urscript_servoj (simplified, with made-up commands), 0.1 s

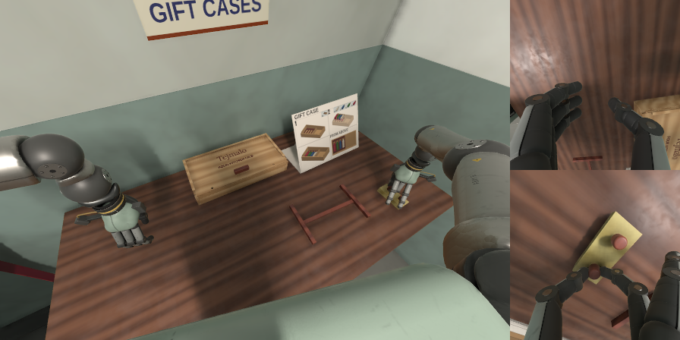R joints 76 56 -126 29 -54 36 -69, 465 -722 850, 1 1 -100, -83 56 0, 12, tips 0 -17 145, 23 99 132, 0 13 146, -23 99 132. L joints 112 55 -120 129 -73 3 -19, 408 263 1011, 0 -1 -100, 100 0 0, 39, tips 0 30 145, 23 -28 147, 0 -27 147, -23 -28 146. Torso joints 819. Base. Head -12 50. Camera 130 -18 1541, 63 -13 -77, -21 -98 0
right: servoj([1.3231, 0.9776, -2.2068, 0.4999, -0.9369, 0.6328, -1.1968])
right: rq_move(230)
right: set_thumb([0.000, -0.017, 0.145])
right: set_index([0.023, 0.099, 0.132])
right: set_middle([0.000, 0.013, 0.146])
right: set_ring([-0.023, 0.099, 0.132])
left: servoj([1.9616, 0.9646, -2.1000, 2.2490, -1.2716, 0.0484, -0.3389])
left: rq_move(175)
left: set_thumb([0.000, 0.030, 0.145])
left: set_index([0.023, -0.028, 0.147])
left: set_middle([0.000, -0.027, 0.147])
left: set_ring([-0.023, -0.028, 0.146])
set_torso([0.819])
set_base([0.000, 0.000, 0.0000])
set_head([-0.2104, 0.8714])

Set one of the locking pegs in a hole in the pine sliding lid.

right: servoj([1.3316, 0.9838, -2.2047, 0.5094, -0.9441, 0.6252, -1.2011])
right: rq_move(254)
right: set_thumb([0.000, -0.005, 0.139])
right: set_index([0.023, 0.093, 0.138])
right: set_middle([0.000, -0.006, 0.137])
right: set_ring([-0.023, 0.093, 0.137])
left: set_middle([0.000, -0.028, 0.146])
left: set_ring([-0.023, -0.027, 0.146])
